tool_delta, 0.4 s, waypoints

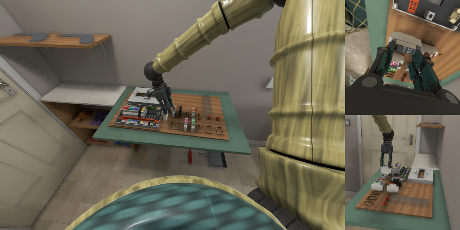R -26 466 508, 28 96 -4, 14 0 99, 44. Base. Head -12 46. Camera 628, 0 72 69, 100 0 0

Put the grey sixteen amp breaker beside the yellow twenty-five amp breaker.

R620539470500500500490 B500500500
